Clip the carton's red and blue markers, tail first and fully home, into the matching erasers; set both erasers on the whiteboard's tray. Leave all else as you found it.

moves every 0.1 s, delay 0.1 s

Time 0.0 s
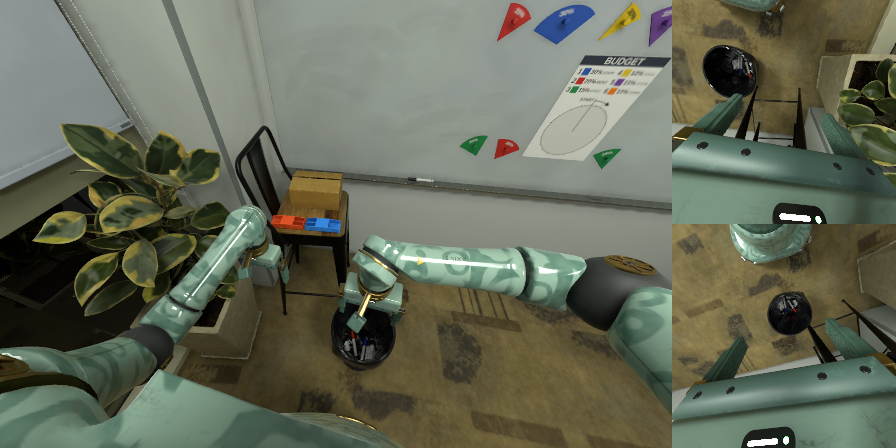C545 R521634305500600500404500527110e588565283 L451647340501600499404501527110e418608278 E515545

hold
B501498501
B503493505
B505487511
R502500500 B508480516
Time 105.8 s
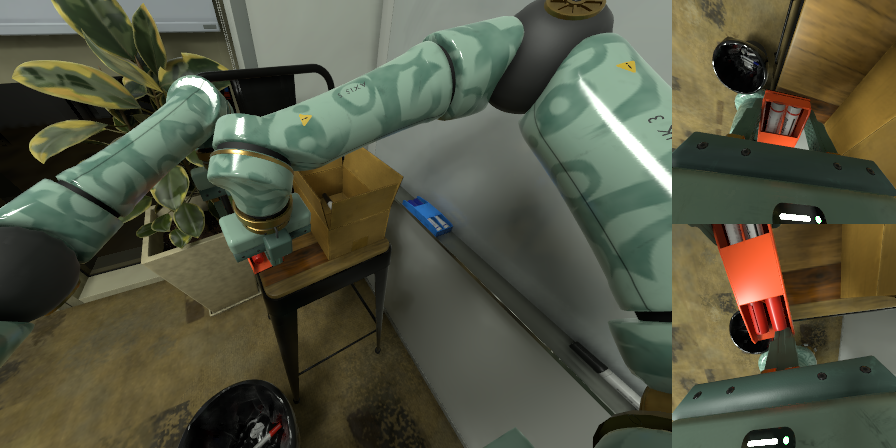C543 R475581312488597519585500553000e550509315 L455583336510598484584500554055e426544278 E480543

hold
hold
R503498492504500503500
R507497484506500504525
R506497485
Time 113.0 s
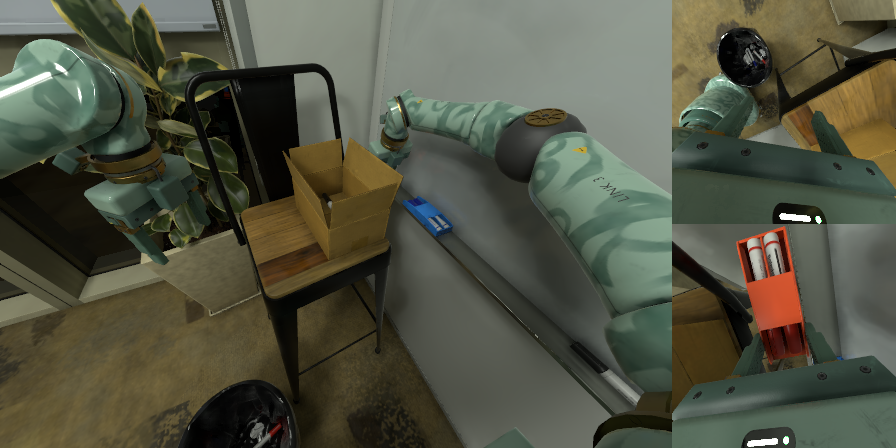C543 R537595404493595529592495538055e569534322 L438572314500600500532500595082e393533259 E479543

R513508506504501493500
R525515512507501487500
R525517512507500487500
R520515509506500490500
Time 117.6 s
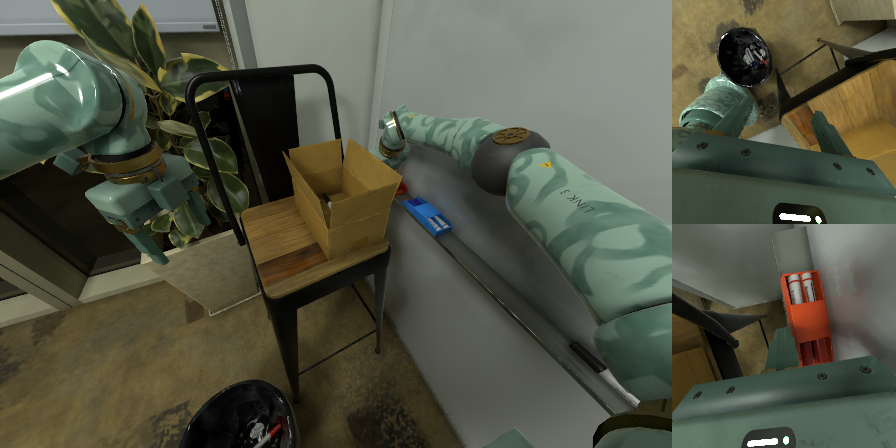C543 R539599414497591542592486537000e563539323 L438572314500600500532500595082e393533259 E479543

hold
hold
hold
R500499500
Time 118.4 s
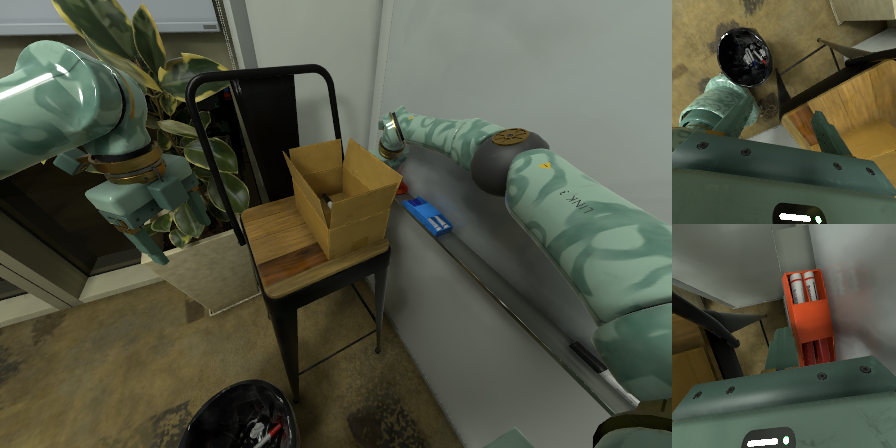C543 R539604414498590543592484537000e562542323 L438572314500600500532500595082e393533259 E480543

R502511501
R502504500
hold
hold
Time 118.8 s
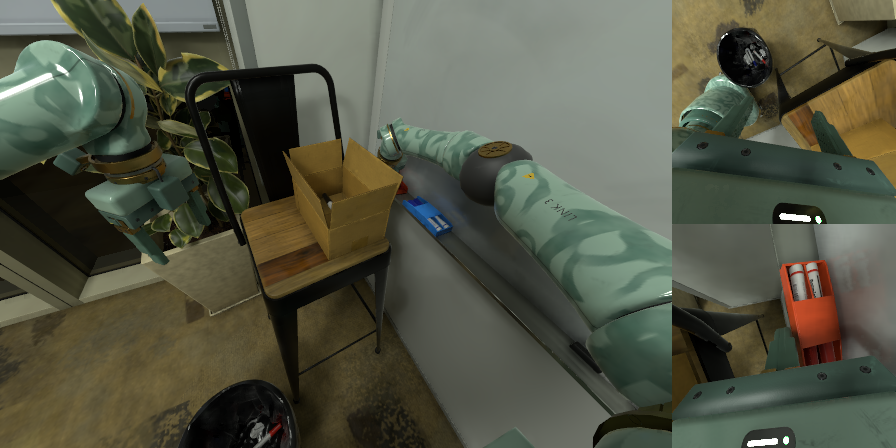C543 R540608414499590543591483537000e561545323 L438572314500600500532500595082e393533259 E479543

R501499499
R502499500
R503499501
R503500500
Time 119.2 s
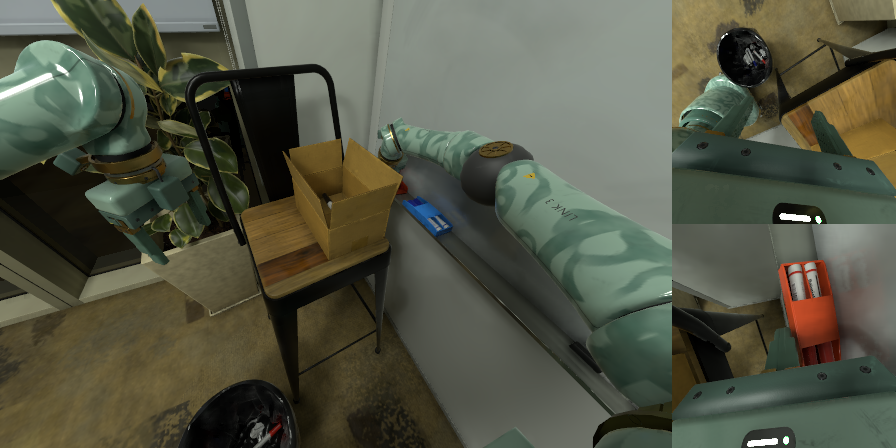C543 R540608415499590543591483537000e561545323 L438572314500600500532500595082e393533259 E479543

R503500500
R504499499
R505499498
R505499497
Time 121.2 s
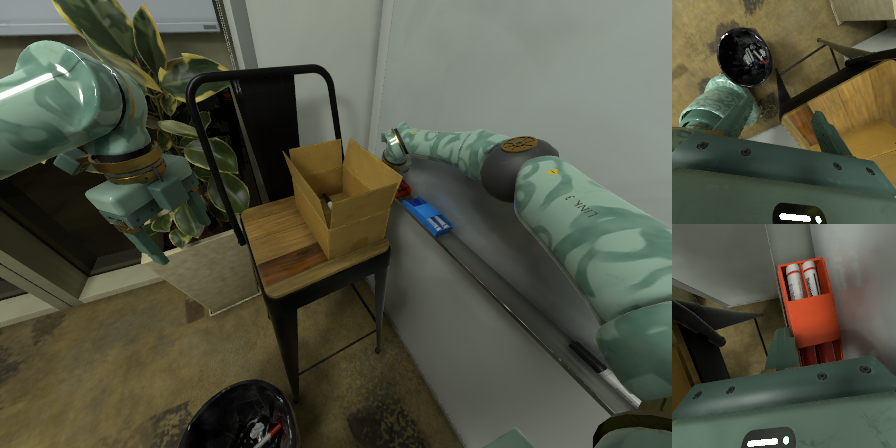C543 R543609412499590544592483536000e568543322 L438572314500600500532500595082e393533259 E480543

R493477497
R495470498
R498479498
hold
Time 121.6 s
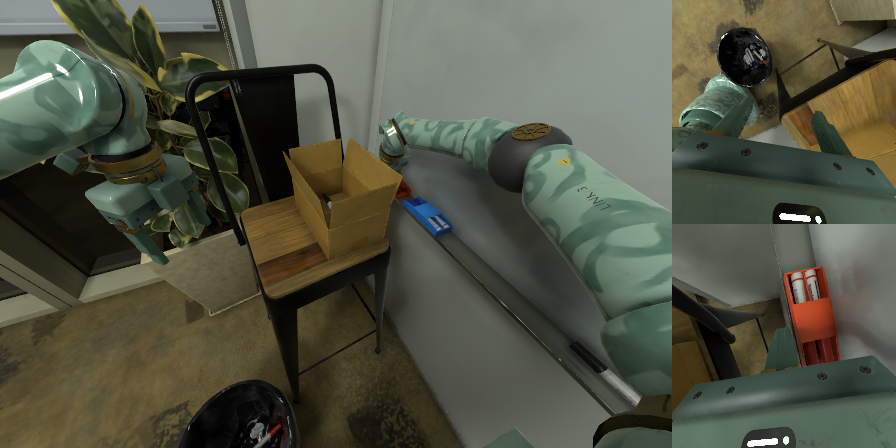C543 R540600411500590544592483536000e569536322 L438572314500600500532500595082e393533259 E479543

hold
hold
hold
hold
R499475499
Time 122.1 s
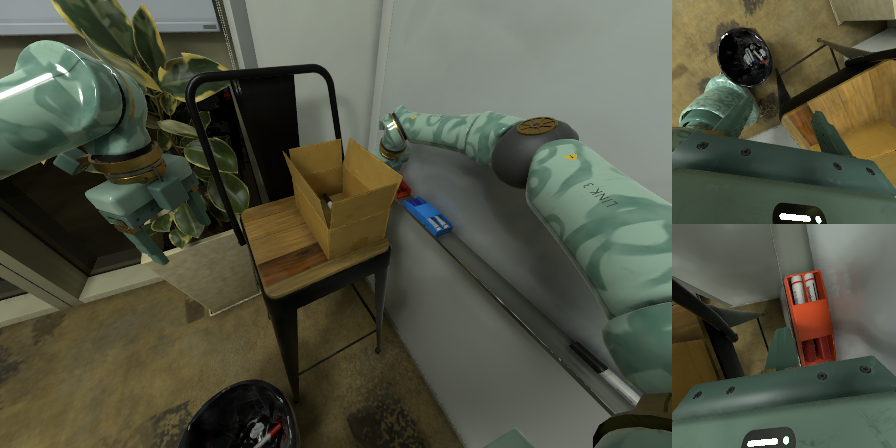C543 R540600411500590543592483536000e569536322 L438572314500600500532500595082e393533259 E479543

R497451498
R496439497
R496442497
R496444497
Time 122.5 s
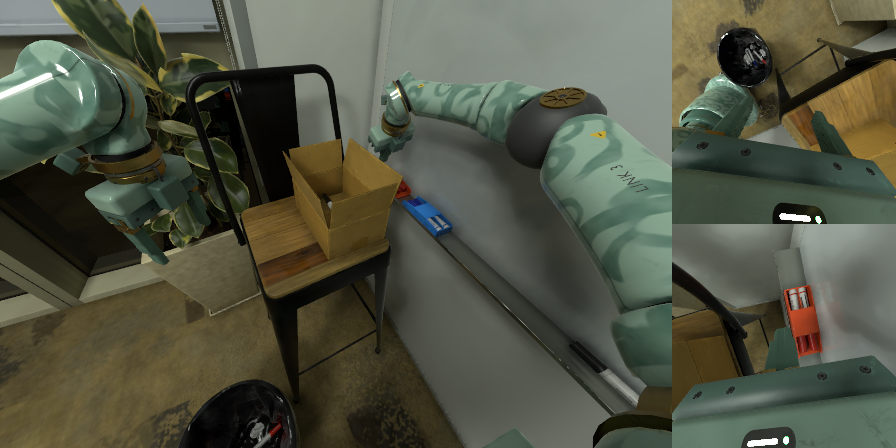C543 R539580410500590544592483536000e570528321 L438572314500600500532500595082e393533259 E479543

R494448494
R486459486497500500500
R477471478494500501500
R468486468491499501500
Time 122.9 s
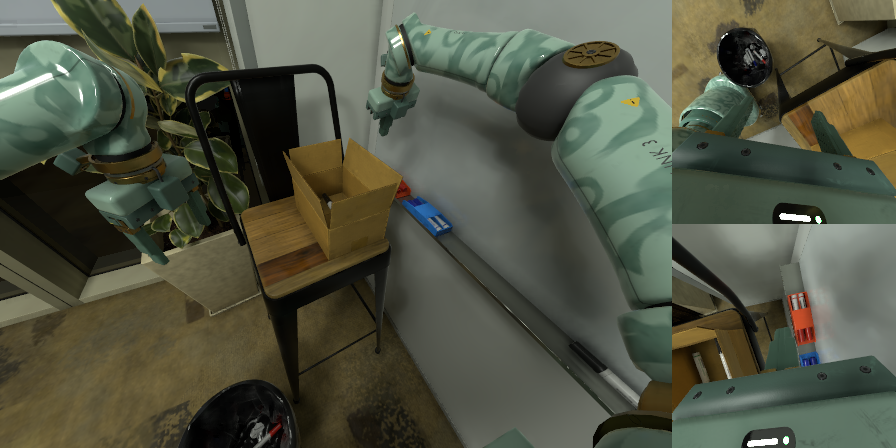C543 R532559405499592540592485537000e565516318 L438572314500600499532500595082e393533259 E479543

R462497461488499501511
R460501457487499501500
R459501456488499501519
R461503457488499501500
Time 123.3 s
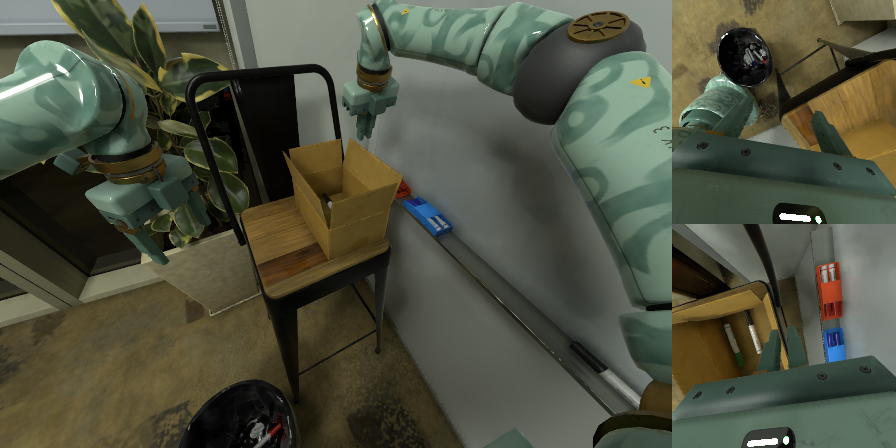C543 R518558390497597525591492540024e562512317 L438572314500600499532500595082e393533259 E480543

R464508460487499501505
R472518470490499501500
R481529480495499501500
R491540490498500501500
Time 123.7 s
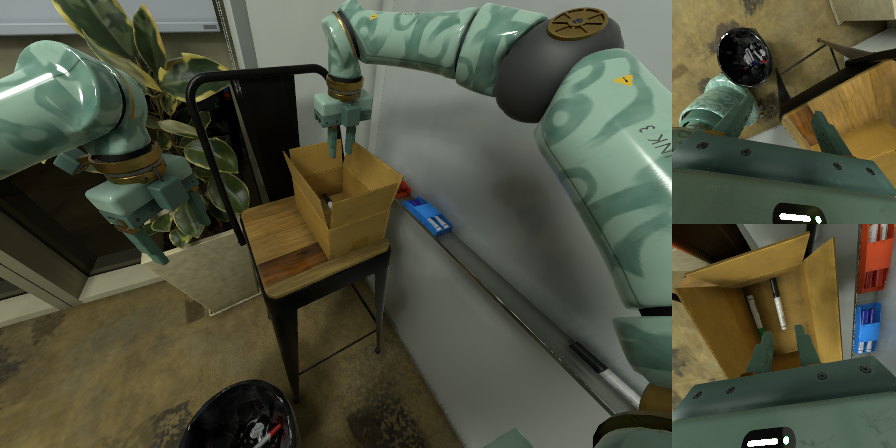C543 R503566375496599511591499542030e557513317 L438572314500600500532500595082e394533259 E480543

R497547496
R499549499
R500548499
R500546499
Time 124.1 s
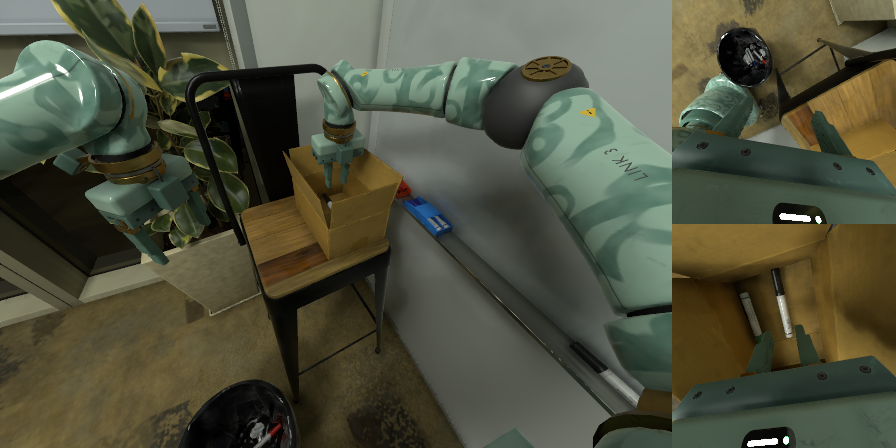C543 R502587374496599510591500542030e558523321 L438572314500600500532500595082e393533259 E480543

R501541499
R501524499
R500507499
hold
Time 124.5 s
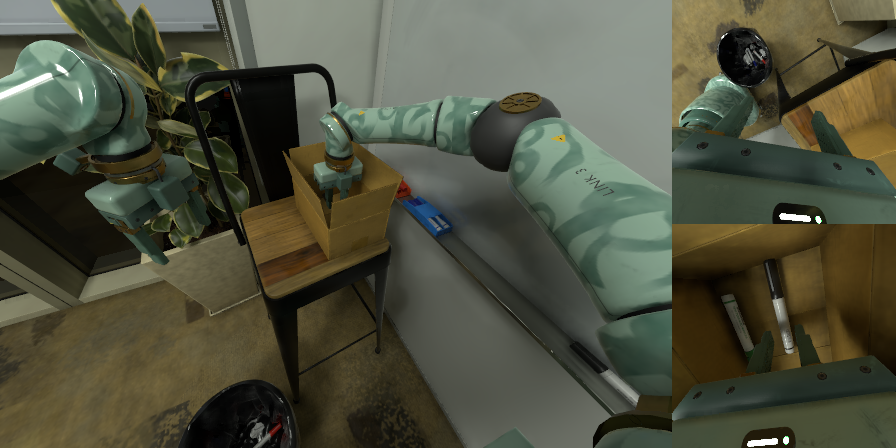C543 R502598373496599510591500542030e558529322 L438572314500600500532500595082e393533259 E479543

hold
R501507499
R502514498500501500500
R502514499e499505501
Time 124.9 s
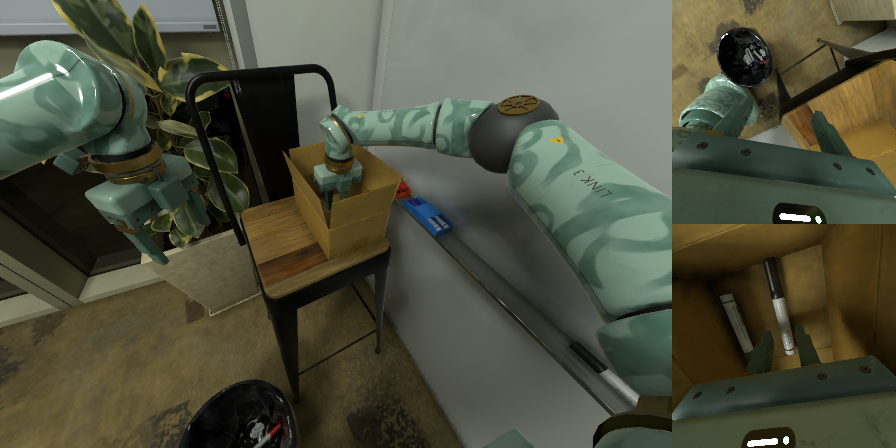C543 R502602373496599510591500541030e559531322 L438572314500600500532500595082e393533259 E479543

R501511500e498503500
R500510499
R500510499
R500506499
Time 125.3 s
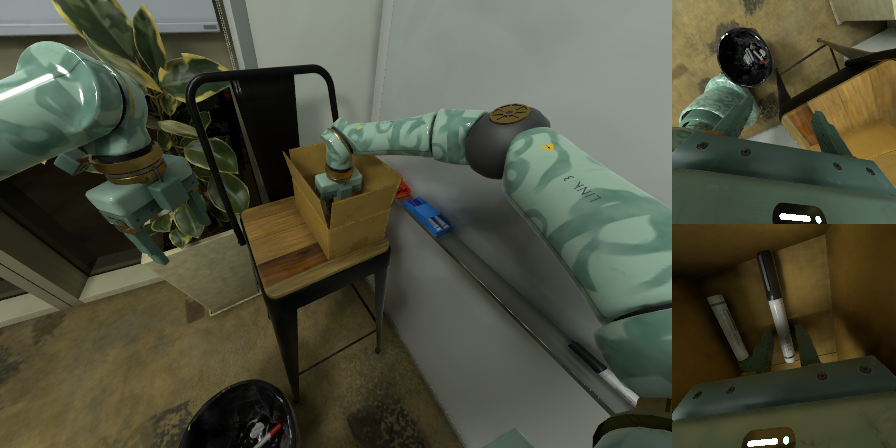C543 R503606373496599510591500541030e558532322 L438572315500600500532500595082e393533259 E480543

hold
hold
R500499500500500500481
R500500500
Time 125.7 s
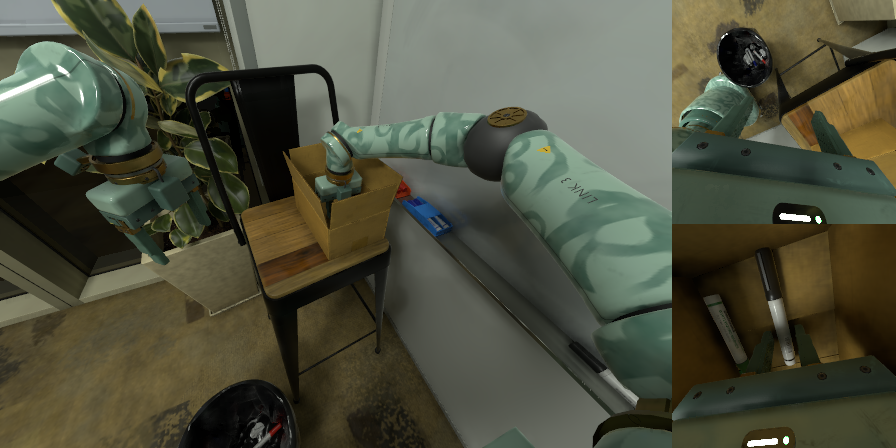C543 R503607373496599510591500541016e558533322 L438572314500600500532500595082e393533259 E479543

hold
hold
R500501499500500500494
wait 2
R504498495
R507495489500499500500
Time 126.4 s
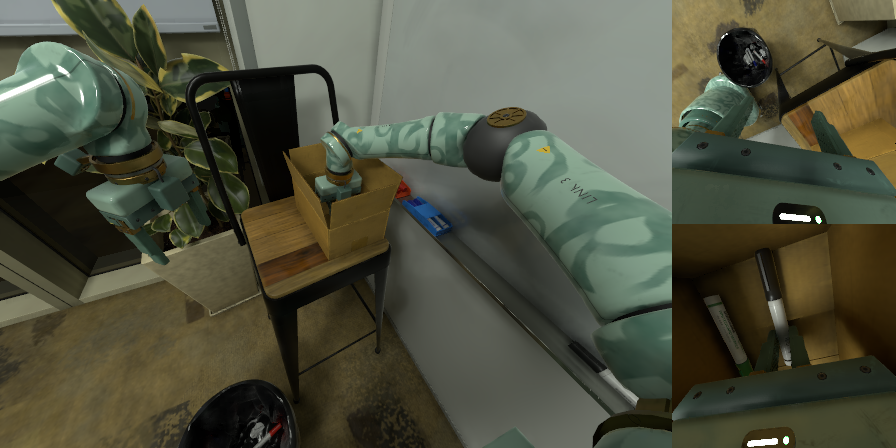C543 R503607373496599510591500541015e558533322 L438572314500600500532500595082e393533259 E479543

R510495485500498500500
R512497483500497500500
R513500482499497500500
R512500483499497500500
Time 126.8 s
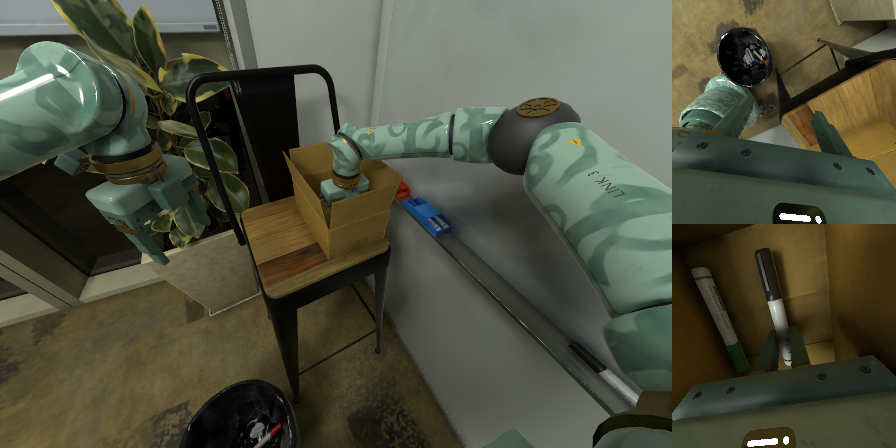C543 R507606367495599510590500544015e565531322 L438572314500600500532500595082e393533259 E480543

R509502487
R506504491500499500515
hold
R502502498
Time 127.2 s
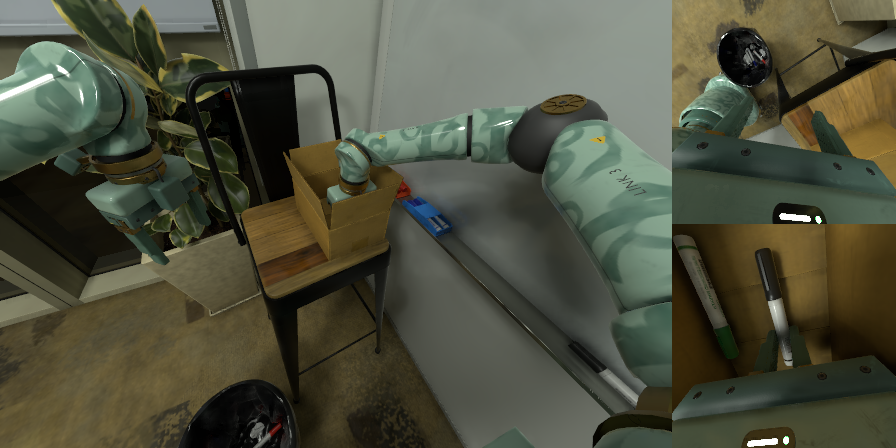C543 R510607362495599510589500546030e572530321 L438572315500600500532500595082e393533259 E480543

hold
hold
hold
hold
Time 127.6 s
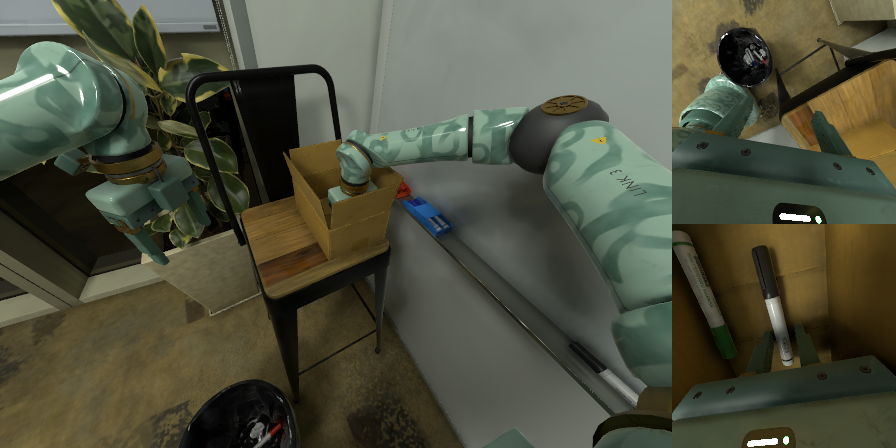C543 R511608362495599510589500546030e572530321 L438572314500600500532500595082e393533259 E479543

R500486499
R499472500
R497459504499502499500
R495452508497505498500
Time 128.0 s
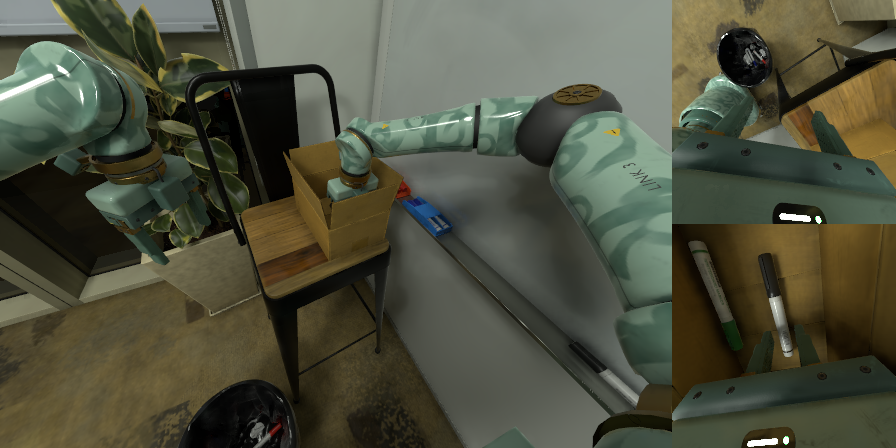C543 R510600362495599509589500546030e572527320 L438572314500600500532500595082e393533259 E480543

R493447510495506498500
R492446511495506498500 L504499499501499499485
R493448512496507498500 L523497499503494497500
R494453512496510499500 L543496499506488494480
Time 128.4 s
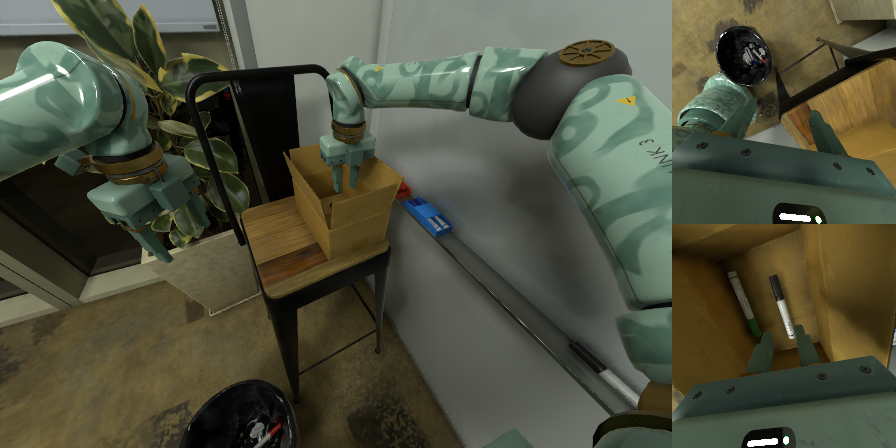C543 R507577367498600503593500538030e565517319 L439572314501600501530499595067e393533259 E479543

R495463513495523503500 L553495499507485492500
R494473515495537507500 L555495499507485491485
R495482516496544509500 L555495500507485491500
R496487517497545510506 L555494500507485491486
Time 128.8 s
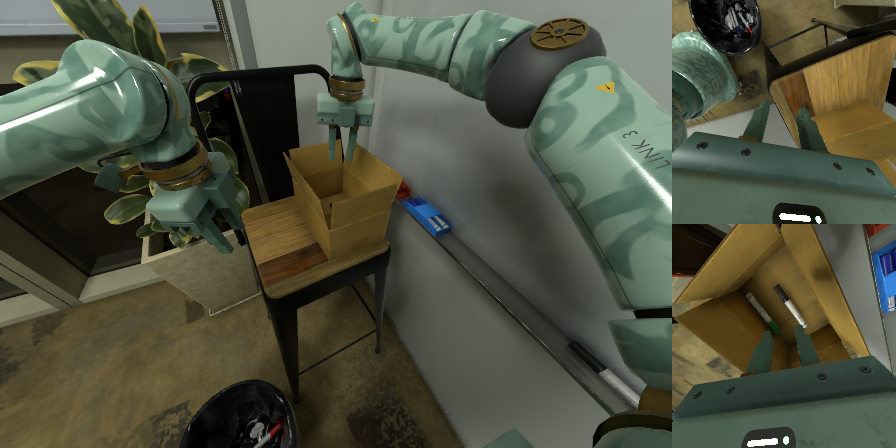C543 R504562374490599498599510489030e553514317 L464570314512598513505486599038e401532265 E479543

R496491517499543510500 L554495501508485491500e522500515
R496494516500541509535 L553496504508485492489e525501516
R497497513501535508500 L551499509508485492500
R498498510502528507533 L549502515509486493494
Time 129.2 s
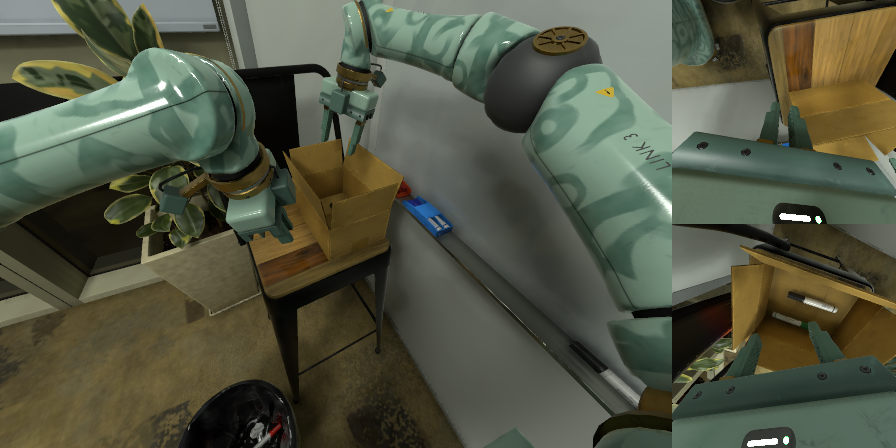C543 R503559380479598505577520440067e555515318 L484569315518595526484477596013e409531270 E479543

R498499509503525506500 L547505521510487494500
R496502511503524505511 L544508525509488494495
R493509517502518504500 L533507528508489495500
R490517521501511503500 L521504529507492497500
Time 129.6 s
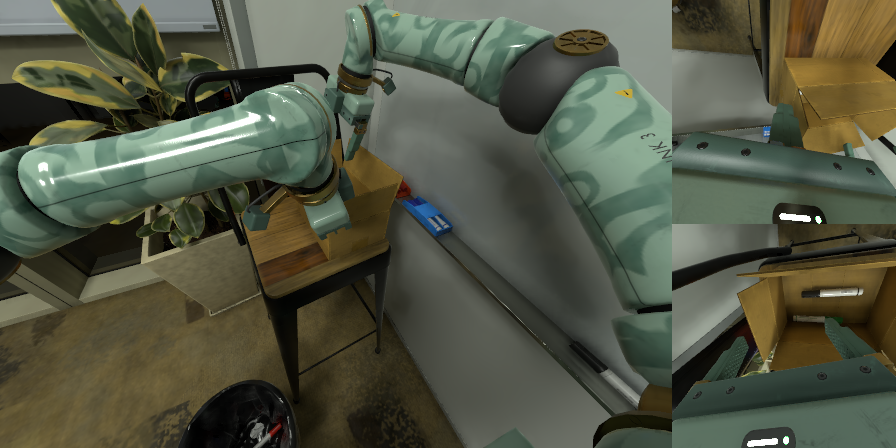C543 R501560385475595518549528417108e560515318 L503572325520589541464468588000e423533277 E480543

R491525516 L506501530504496498500
R496530507500501500500 L495500530
R503522496499500499500 L492504530
R507511485497500498500 L495510529
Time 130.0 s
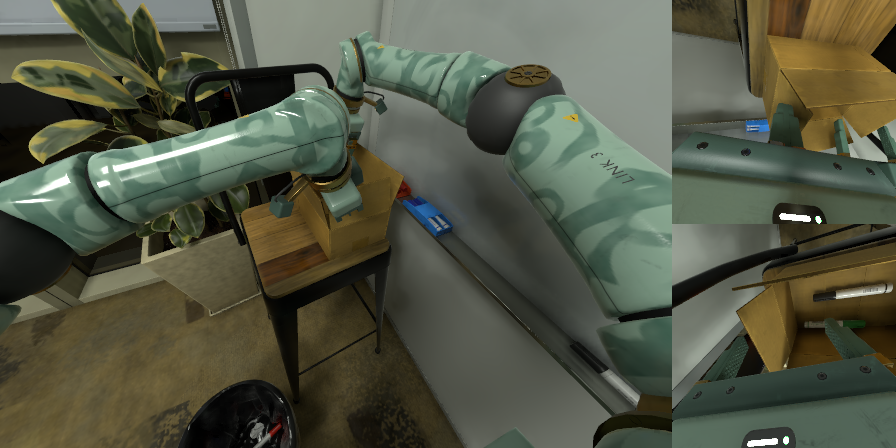C543 R499571390475595519543529414108e554522320 L506572338519587545459465584000e431535279 E479543

R512502476494500497500e519489498 L497516526
R515499470491500495500 L499519521
R516503469487500494500 L499515513
R515510470486500493500 L499508505
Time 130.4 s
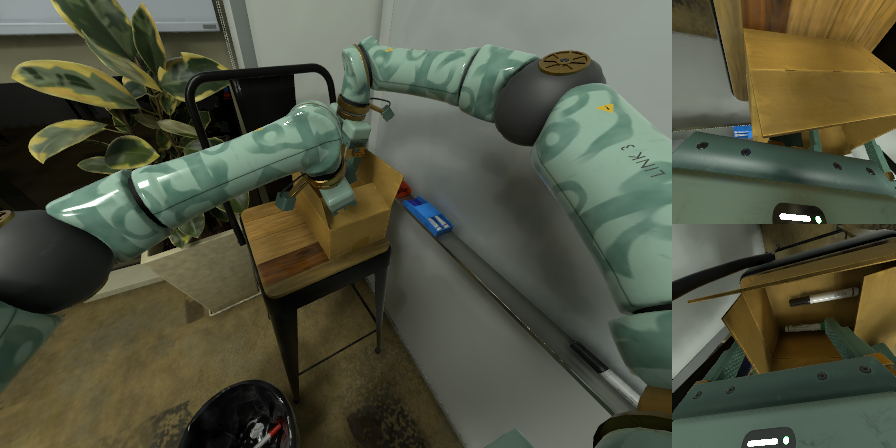C543 R505573379481598507544515411108e562519319 L505580348519587545459465584000e437542280 E480543

R512518476488500494500 L499503502
R509523482492499496500
R505519490496499498500
R502511495498500499500 L500499499
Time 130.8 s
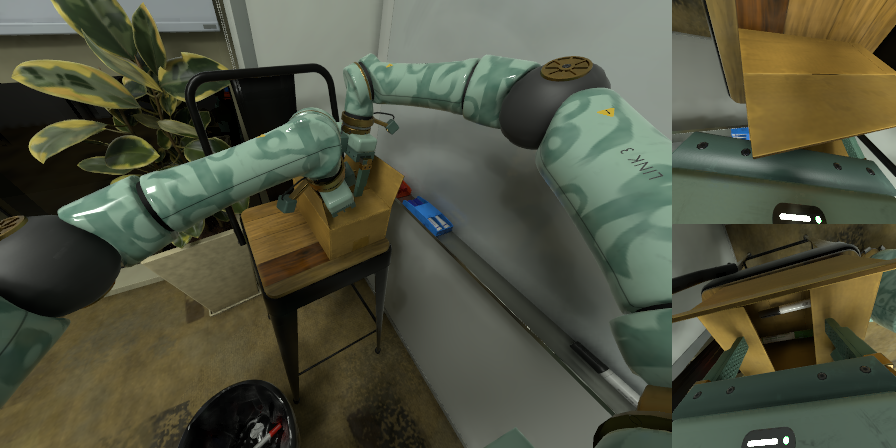C543 R509581371487599495545501411108e563521320 L505581349520587546459465584000e437542280 E480543

hold
R500500499
hold
hold
L503490481
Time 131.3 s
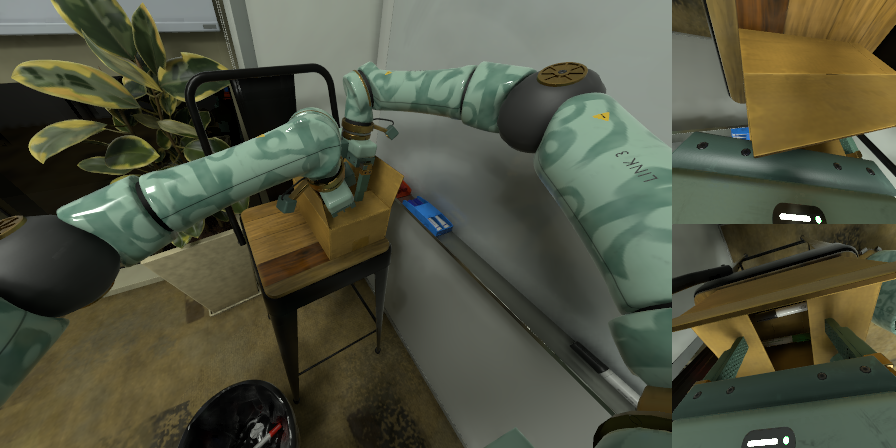C543 R509583371487599494544500410108e564522320 L504581349519587546459465584000e436542280 E479543

L505481463
L502478456
L497482459498500498500
L483488465493501493500
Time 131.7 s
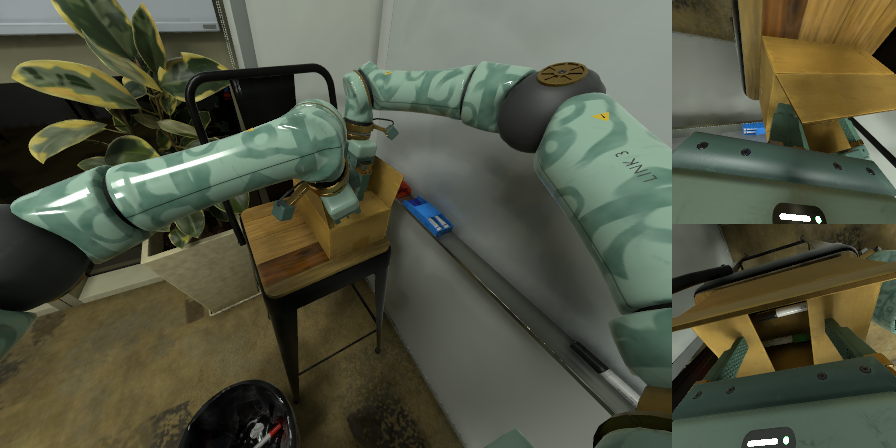C543 R509582371487599494545500410108e564522320 L505575337520586546459464584000e431538279 E480543

L470492472489501489500
L463495482487501488500
L465496494487502488500
L473498514488501488500
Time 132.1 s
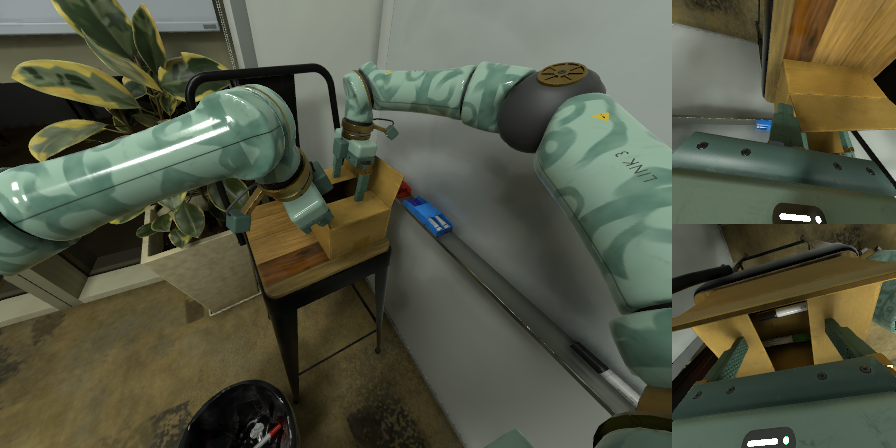C543 R509583371487599494544500410108e564522320 L493571325534588533456484588000e411540272 E480543

L482499530490500489500
L501499529494500493500
L519498521
L529498515
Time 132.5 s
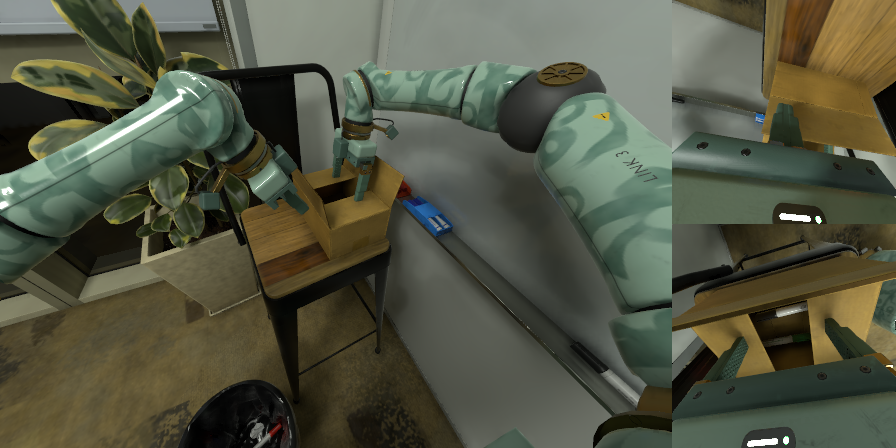C543 R509583371487599494544500410108e564522320 L488570334545586522455501589000e414543273 E479543

L531501514
L529508514
L526515512
L522521510
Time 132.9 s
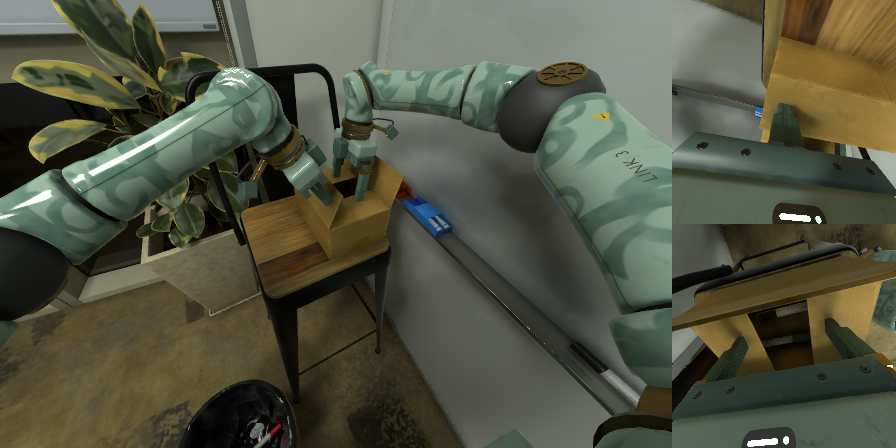C543 R509583371487599494544500410108e563522320 L501573342545587522455501589000e429543279 E480543

R500496499 L517523507
R501481500 L510517504
R503464501 L505509501
R507457504501500498500 L501503499
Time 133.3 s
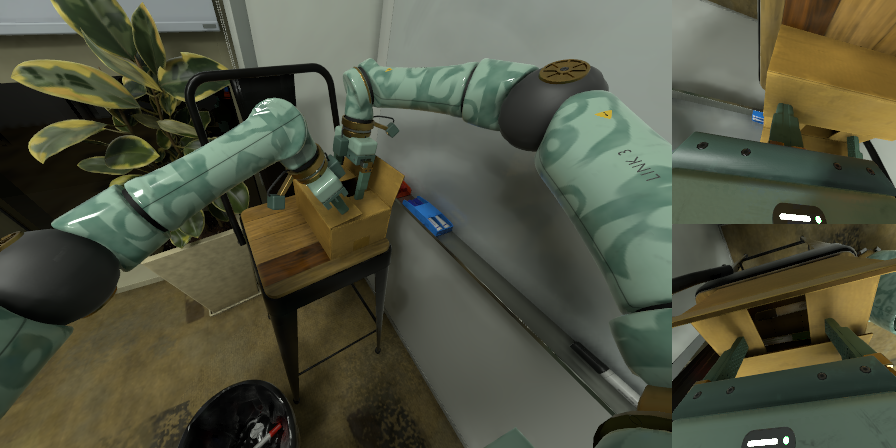C543 R509577371487599494544500410108e563518319 L507581345545586522455501589000e435547279 E479543

R513459509502500496500
R523463518504500493500
R532469524505499490500
R539482525504499492500
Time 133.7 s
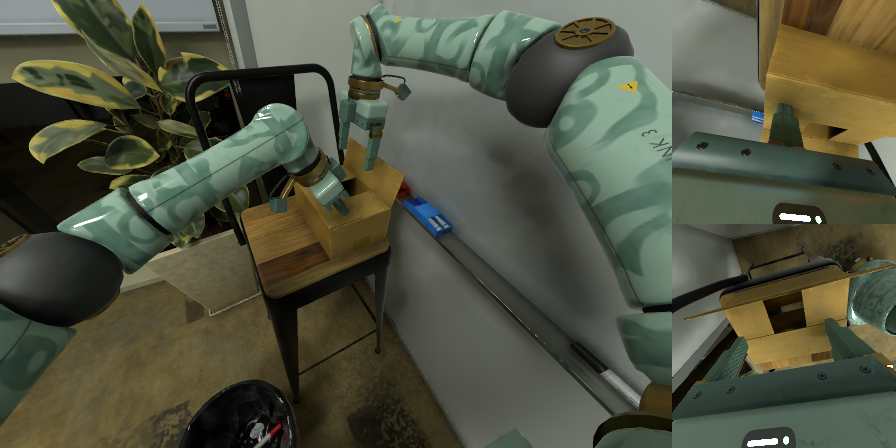C543 R517560377495600498545501411108e557512317 L507581345545586522455500589000e434547279 E480543

R540497523
R528515515
R511527506
R498530499
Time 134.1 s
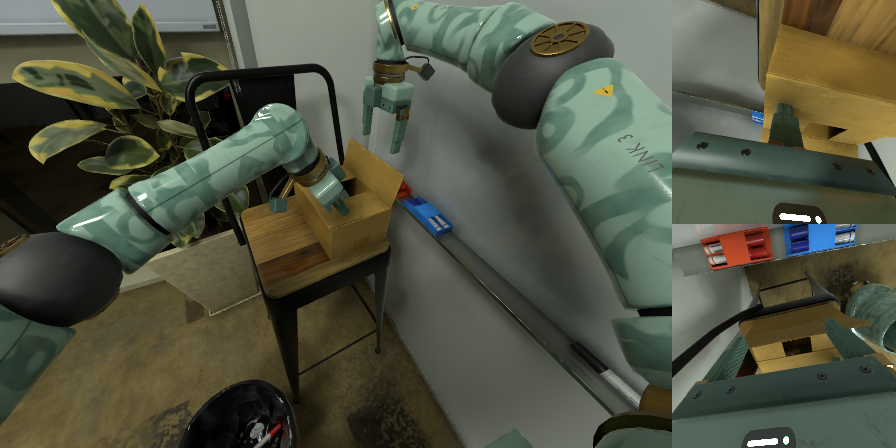C543 R530562385500600500545500411108e558516318 L507581345545586522455500589000e434547279 E479543

R492524495
R482511490e504504501
R475500486
R471498484
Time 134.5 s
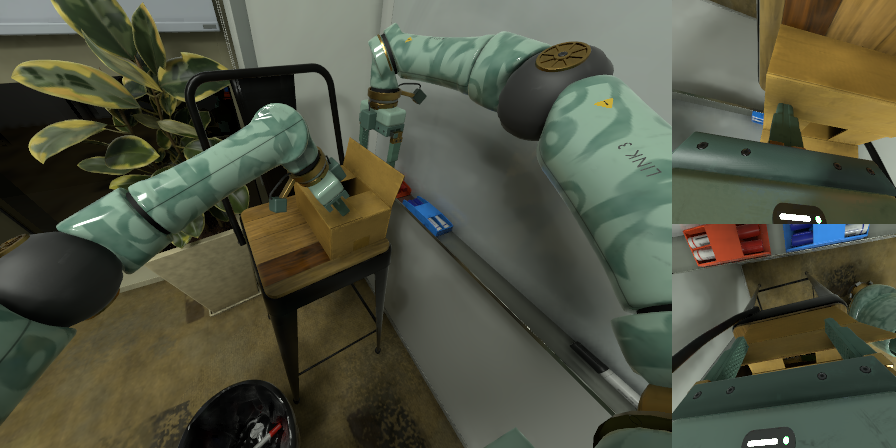C543 R525570382500600500545500411108e560517319 L507581345545586522455501589000e434547279 E479543

R471502485
R473509486
R476515487
R480521489
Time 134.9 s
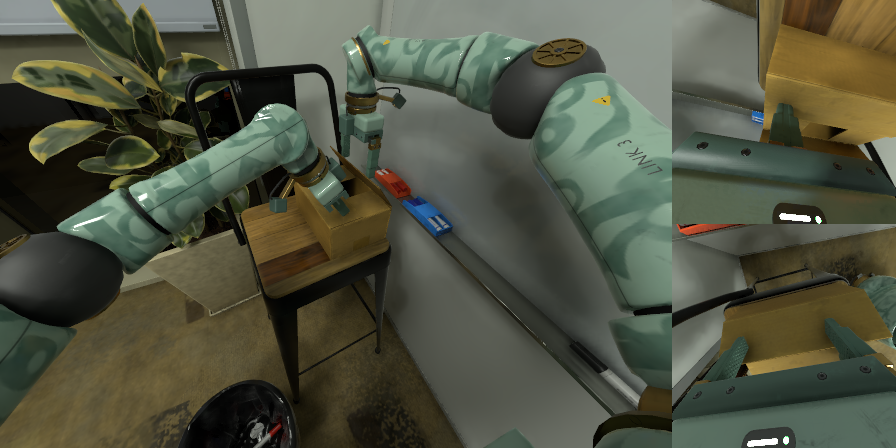C543 R513573376500600500545500411108e557518319 L507581345545586522455501589000e434547279 E480543

R485524492
R492519495
R497512498
hold
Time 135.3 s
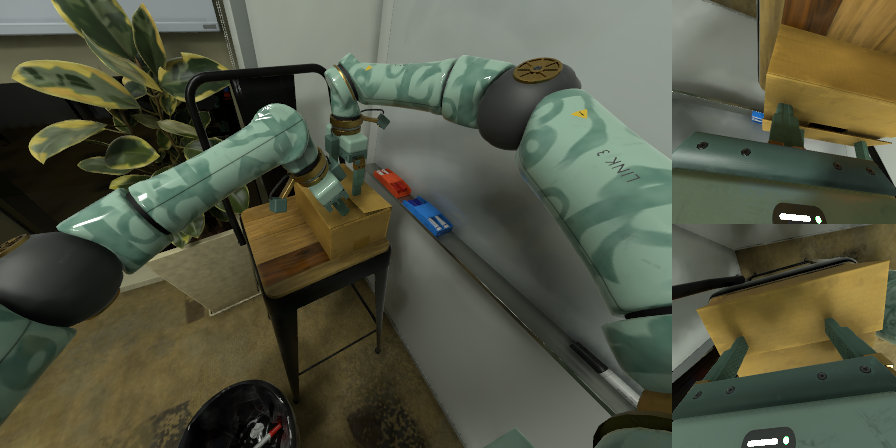C543 R507581373500600500545500411108e556521320 L507581345545586522455501589000e434547279 E479543

R500501499
hold
hold
R502485501 L496486498
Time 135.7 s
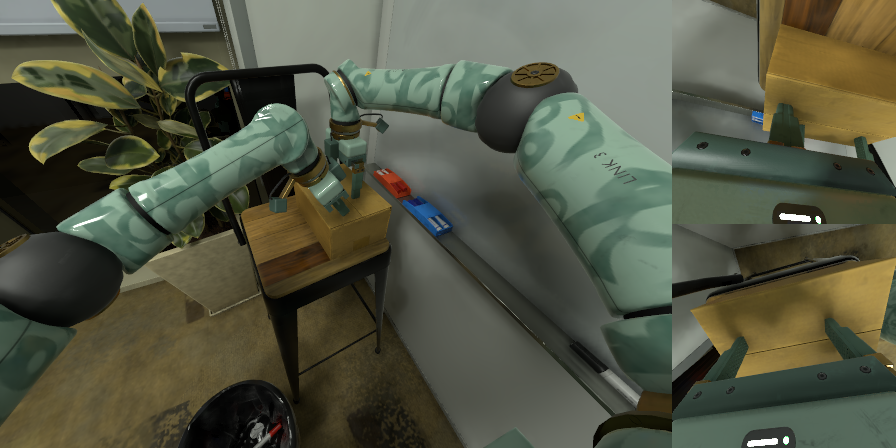C543 R507582373500600500545500411108e556522320 L507581345545586522455501589000e434547279 E479543

R504471501 L491472496500500501510
R505464498 L485467493500501501506
R505466495500499500488 L482473491500502501506
R506469490499495501500 L474481490499504502500
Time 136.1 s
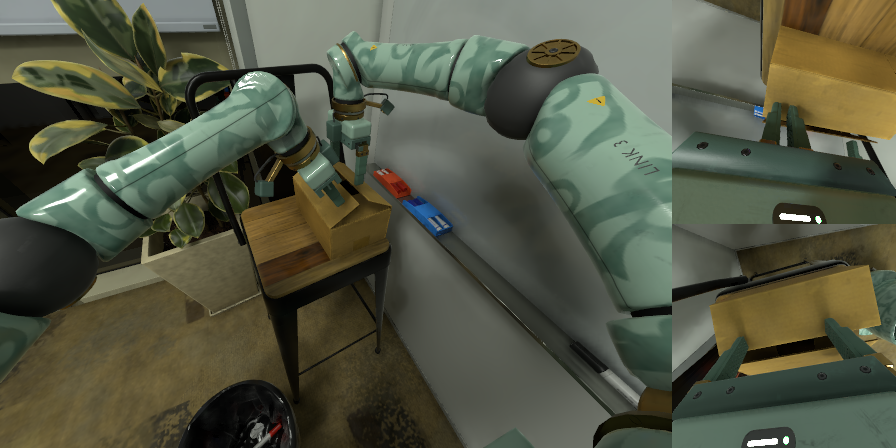C543 R509571373500600500545501411107e556517319 L502571343544587522456500590002e431542279 E479543

R507470483498491502486 L468487488499506503519
R508470476498489503500 L464491487499506503500
R508471473498489503488 L462493486499507504513
R508472473497488503500 L461494486498507504500
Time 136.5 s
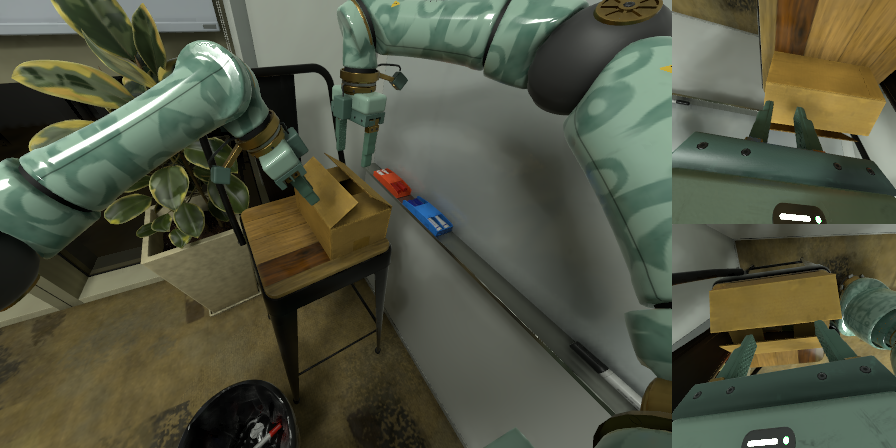C543 R512557364496600498558501419070e566507315 L486566337542589517464499593043e418539275 E479543

R507474474497489503500 L461495486498507503514
R505484484498493502500 L462495486498507503500
R502494494 L461494486499507504513
L461494486499507504500
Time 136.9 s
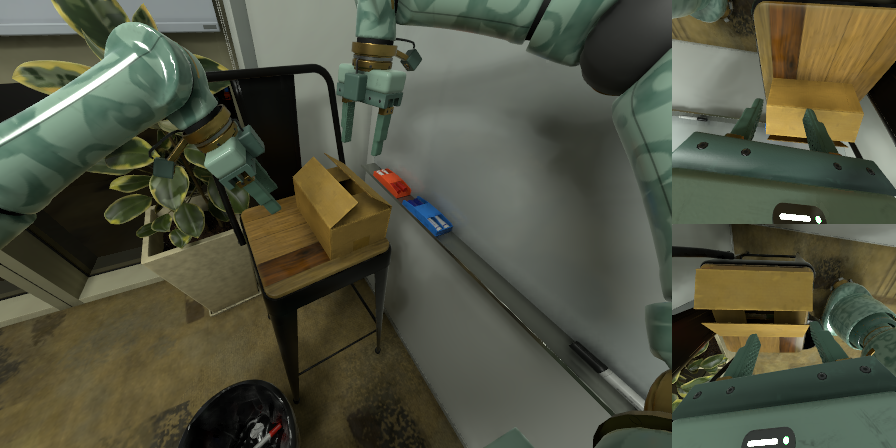C543 R514549357493600495567500426070e571504312 L469563332539591511474499597070e408538270 E479543

L464495487498507504500
L478497491
L492499497
hold
